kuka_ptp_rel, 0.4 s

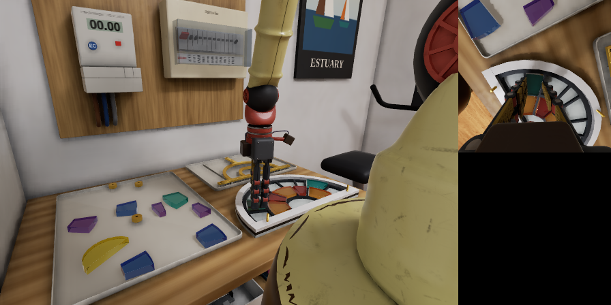R joints 38 13 44 101 0 22 -86, 393 -279 43, 0 0 -100, 74 -67 0, 35. Torso joints 292. Base. Camera 92 251 361, 57 -76 -30, -80 -60 0

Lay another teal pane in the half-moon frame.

PTP_REL {A1 -0.04, A2 0.42, A3 0.03, A4 -0.31, A5 0.26, A6 0.12, A7 -0.34}
GRIP(50.1)
